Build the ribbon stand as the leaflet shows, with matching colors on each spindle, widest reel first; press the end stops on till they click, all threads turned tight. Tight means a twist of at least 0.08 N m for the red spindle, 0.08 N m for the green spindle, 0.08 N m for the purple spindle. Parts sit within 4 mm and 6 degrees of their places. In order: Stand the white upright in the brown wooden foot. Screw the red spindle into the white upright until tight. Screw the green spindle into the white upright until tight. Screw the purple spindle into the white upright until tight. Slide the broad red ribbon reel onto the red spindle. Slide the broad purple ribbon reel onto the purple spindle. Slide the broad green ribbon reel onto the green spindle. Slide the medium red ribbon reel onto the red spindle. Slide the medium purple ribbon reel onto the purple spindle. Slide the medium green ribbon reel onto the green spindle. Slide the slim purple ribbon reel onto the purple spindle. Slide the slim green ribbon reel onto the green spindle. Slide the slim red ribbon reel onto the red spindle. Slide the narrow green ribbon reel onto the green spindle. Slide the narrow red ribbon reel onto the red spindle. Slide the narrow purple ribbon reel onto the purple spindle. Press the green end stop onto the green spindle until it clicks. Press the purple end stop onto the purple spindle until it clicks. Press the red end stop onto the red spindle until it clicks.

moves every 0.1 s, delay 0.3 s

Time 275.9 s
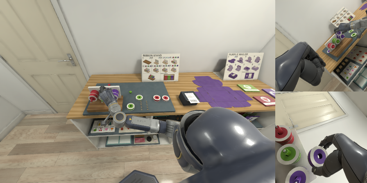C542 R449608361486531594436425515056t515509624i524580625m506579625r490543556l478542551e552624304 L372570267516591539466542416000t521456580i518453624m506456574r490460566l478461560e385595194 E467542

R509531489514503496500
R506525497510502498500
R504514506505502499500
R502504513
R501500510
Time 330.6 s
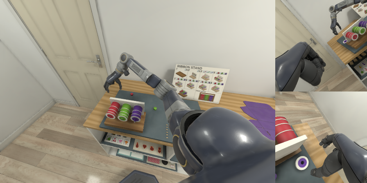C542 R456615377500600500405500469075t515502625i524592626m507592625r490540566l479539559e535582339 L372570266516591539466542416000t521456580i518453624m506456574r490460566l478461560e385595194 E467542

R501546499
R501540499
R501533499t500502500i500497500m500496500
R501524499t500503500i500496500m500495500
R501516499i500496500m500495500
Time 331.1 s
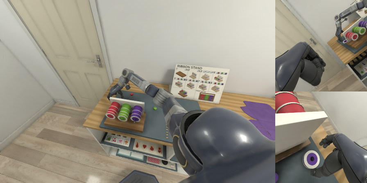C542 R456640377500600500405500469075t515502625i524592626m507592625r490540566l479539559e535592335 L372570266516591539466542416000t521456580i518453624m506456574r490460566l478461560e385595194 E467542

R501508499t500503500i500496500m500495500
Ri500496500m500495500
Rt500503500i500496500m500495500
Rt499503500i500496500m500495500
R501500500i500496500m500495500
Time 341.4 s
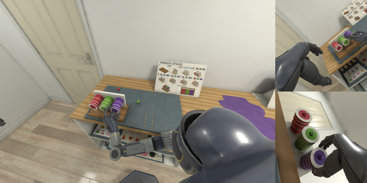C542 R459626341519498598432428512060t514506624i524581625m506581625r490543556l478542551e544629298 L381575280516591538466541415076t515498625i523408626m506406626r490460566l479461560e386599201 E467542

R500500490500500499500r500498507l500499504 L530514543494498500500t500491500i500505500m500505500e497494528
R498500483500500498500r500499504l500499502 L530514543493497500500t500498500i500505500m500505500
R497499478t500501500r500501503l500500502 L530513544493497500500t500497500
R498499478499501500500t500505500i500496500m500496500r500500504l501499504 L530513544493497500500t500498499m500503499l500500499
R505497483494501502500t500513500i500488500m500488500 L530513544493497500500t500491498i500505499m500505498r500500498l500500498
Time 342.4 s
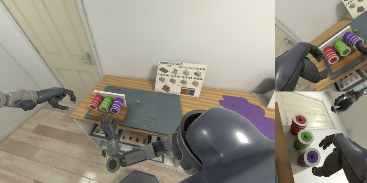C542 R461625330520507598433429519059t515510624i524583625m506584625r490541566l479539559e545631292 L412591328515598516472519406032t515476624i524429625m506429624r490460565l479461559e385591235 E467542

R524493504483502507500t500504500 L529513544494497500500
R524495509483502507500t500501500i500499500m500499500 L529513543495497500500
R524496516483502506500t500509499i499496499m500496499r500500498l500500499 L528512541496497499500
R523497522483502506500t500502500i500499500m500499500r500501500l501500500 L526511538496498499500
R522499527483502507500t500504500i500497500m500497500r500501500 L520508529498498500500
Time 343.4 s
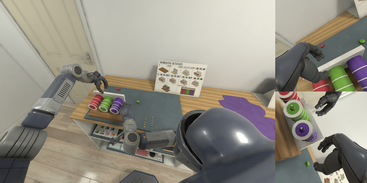C542 R484623342515570570452443567038t515521624i524573625m506574625r490540566l479539559e565623299 L440604370517599496480500402037t515479625i523427625m506427625r490460566l478461560e412575273 E467542

R513506538483502506500
R512505536483502505500e500489521
R511505534483502505500e501485525
R509505531483503505500e500484525
R509504528483503505500
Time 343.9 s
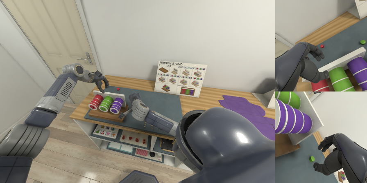C542 R493627363509590542460464584040t515520624i524574625m506575625r490540566l478539560e569621298 L441604371517598496481500402037t515479625i523427625m506427625r490460566l478461560e413575274 E467542

R508504526484503505500
R507503520486502504500
R505502513490501503500
R502500506495501502500
hold
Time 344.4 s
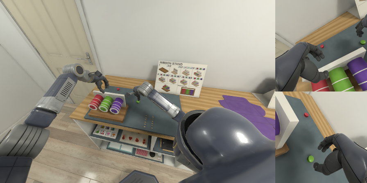C542 R498631379502599510467491594040t515520624i524574625m506575625r490540566l478539560e568612311 L441604371517598496481500402037t515479625i523427625m506427625r490460566l478461560e413575274 E467542

R500499498
hold
hold
hold
R499499498
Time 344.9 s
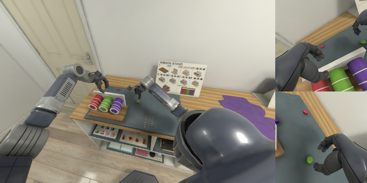C542 R499631383499600500468500595040t515520624i524574625m506575625r490540566l478539560e567610315 L441604371517598496481500402037t515479625i523427625m506427625r490460566l478461560e412575274 E467542

R498499498 L499499498
hold
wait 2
R500511499
R500524499500500499500
R501530499e499510490
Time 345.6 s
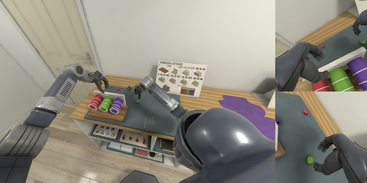C542 R499631382499600500468499595040t515520624i524574625m506575625r490540566l478539560e567610315 L440604371517598496481500402037t515479625i523427625m506427625r490460566l478461560e412575274 E467542

R500530498t500504500i500496500m500496500e499509490
R500525498
R500517499t500504500i500496500m500495500
R500508499t500504500i500496500m500495500
Ri500496500m500495500
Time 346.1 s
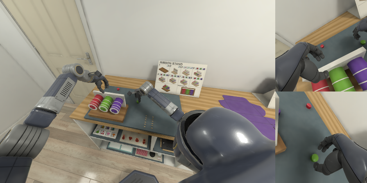C542 R499643382500600500468500595038t515520624i524573625m506574625r490540566l478539560e567614310 L440604371517598496481500402037t515479625i523427625m506427625r490460566l478461560e412575274 E467542

R500500498t500503500i500496500m500495500
Rt500503500i500496500m500495500
Rt500503500i500496500m500495500
Rt500499500i500495500m500498500
Ri500497500m500501500
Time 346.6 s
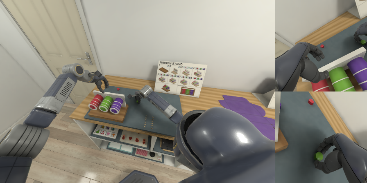C542 R499649382500600500468500595025t515526624i524566625m506566625r490540566l478539560e566616308 L440604371517598496481500402037t515479625i523427625m506427625r490460566l478461560e412575274 E467542

Rt500508498i500498499m500497498r500500499l501500499
R500498499t501516496i499496498m500493497r500500497l501500497 L500500498
R500493499t501511498i499498499m500496499 L500507498
R499488497t501510498i499496499m500495499r500500497l501500497 L499514497
R499489488504499496500t501512497i499494498m499494498r500500497l501501497 L499517497501500500500e498508498
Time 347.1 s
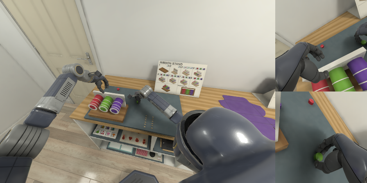C542 R499649382500600500468500595022t515526624i524562625m506563625r490540566l479539560e566616308 L440604371517598496481500402037t515479625i523427625m506427625r490460566l478461560e412575274 E467542

R499491477509498493500i499493498m499493497r500500497 L499516498e498507497
R498491468512497491500t501514496m499492497r500500497l500500498 L500513498
R497490464513496489500t501516496i499492498m500492497r500501497l500500498e503509484 L500509498t500495500i500504500m500504500
R495490464514496488500t502518494i499491497m500491496l500500498e502507486 L500504498t500494500i500505500m500505500
R494490464514495488500r500501497l500501498e500506487 Li500505500m500505500
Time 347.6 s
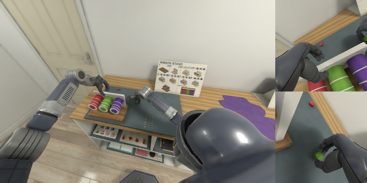C542 R499644378505600507467495594019t515529624i524563625m506562625r490540561l479540555e567617306 L440612371517599497481500402037t515479625i523427625m506427625r490460566l478461560e412578272 E467542

R492489463513494489500e500505490 Lt500495500i500505500m500505500
R490488463513494490500r500501498l500501499e499503496 Lt500496500i500505500m500505500
R488488464514494490500e497501502 L500499498t500496500i500505500m500505500
R486488464514494490500e493499507 Lt500496500i500505500m500505500
R484488465513493490500t501518495r499502499l500501500e488500511 Lt499495500i500505500m500505500
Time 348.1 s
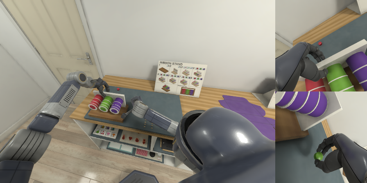C542 R497637358524590537454477586018t516529624i524563625m506562625r490541557l479540552e569622297 L440614371517599497481500402023t515472625i523434625m506434625r490460566l478461560e412580272 E467542

R481488467513492490500e483502512 Lt499495500i500505500m500506500
R478488469514492490500e477505510 Lt500499499i500501499m500502499
R476488470514492491500 Lt501491497i499504498m500504497r500500499l501500499
R473490473514492491500 Lt502483494i499508497m499508496r500500497l501500497
R470491477514491492500 Lt502479492i498510496m499511495
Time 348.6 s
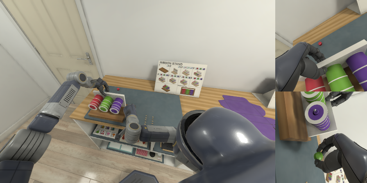C542 R489631342532573560440467573018t516529624i524563625m506562625r490543556l478542551e564622301 L440614371517599497481500402013t515468625i524439626m506439626r490460566l478461560e412580272 E467542

R467492481514491492500e475513485 Li498510497r500500497l501500497
R465493485514492492500e478515477 Lr500500497l501500497
R463496489514492491500e478511484 Li499510497r500500497
R461499493514492491500 Lr500500497l500500498
R460502498514492491500 Lt502481493r500499497l500500498
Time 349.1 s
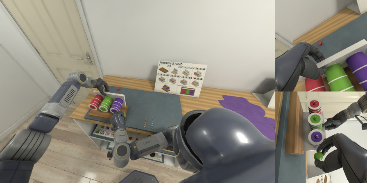C542 R472624328530546584423460549018t516529624i524563625m506562625r489543556l478542551e547629297 L441614371517599497481500402011t515466624i523440625m506440625r490460562l479461556e412580272 E467542

R460503502515493490500
R460505506514494489500 Lr500499498l500499498
R462507509513494490500
R470507510511495491500t500518494m500492497
R479506510508497493500 Lr499499499l500499499
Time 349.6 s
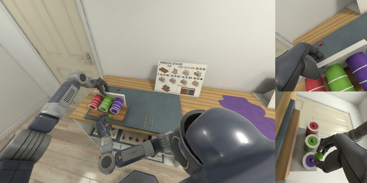C542 R452623327525519595411465530018t516529624i524563625m506562625r489543556l478542551e536630295 L441614371517599497481500402011t515466624i524440625m506440625r490460558l479461553e412580272 E467542

R490503512
R499500514501499499500
R502499509 Li498511496r500498499l500499499
hold
hold
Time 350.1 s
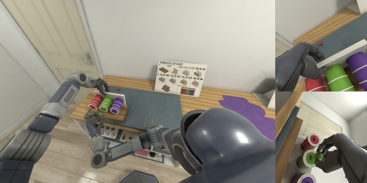C542 R438626332520499598405474519018t515529624i524563625m506562625r489543556l478542551e526626302 L441614371517598497481500402011t515466624i524440625m506440625r490459557l478459551e412580272 E467542

hold
R501501502503501499500
R502502505506501499500
R501501505
R501499505
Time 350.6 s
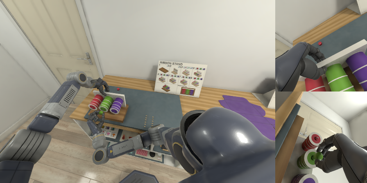C542 R438626335520497598405474518018t515529624i524563625m506562625r489543556l478542551e527626303 L441614371517599497481500402011t515466624i524440625m506440625r490457556l478458550e412580272 E467542

R501499504
R502499504
R502499505e500497505
R501499505
hold
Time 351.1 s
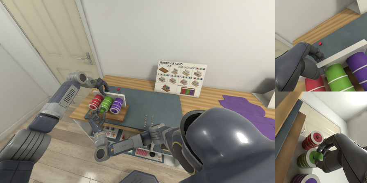C542 R439626338520493598405474518018t515529624i524563625m506562625r489543556l478542551e528626303 L441614371517599497481500402011t515466624i524440625m506440625r490457556l478458550e412580272 E467542

hold
R501499501t501513496i498493498m500493497 Lt503477491i498513495m500512494
R502499503t500505499i499498499m500498499 Lt503472488i497516494m500515493
R502499504t500499500i500501500m500501500 Lt503471487
R502499505501501500500t500498500i501502500m500502500 Lt503471487
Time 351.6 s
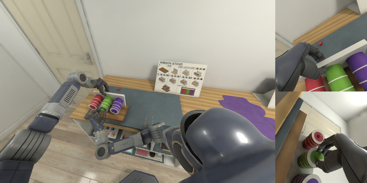C542 R439626340520493598405474517018t515530624i524563625m506562625r489543556l478542551e529625305 L441614371517599497481501402011t515466624i524440625m506440625r490457556l478458550e412580272 E467542

R502500504t500497500i500503500m500504500
Rt500496500i500504500m500505500
R500499497t501494500i500507500m500507500r500498503l501498503
R499499491t501493501i500508501r500499503l500499503
R498500486t500496501i500505501r500498506l501498506
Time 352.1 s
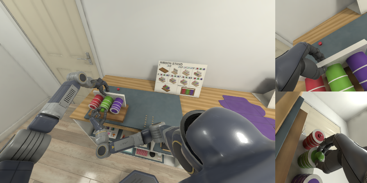C542 R439626341520493598405474518023t514528623i524565624m506566625r489543556l478542551e529625305 L441614371517599497481501402010t516465624i524440625m508440625r490457556l478458550e412580272 E467542

R497500484t500504501i500497501m500496501r500498508l501499506
R498500488t500506500m500496500
R499499493499500500500t500507500i500494500m500495500
R500499497t500506500i500493500m500495500l500500501
R501499499499499500500i500493500
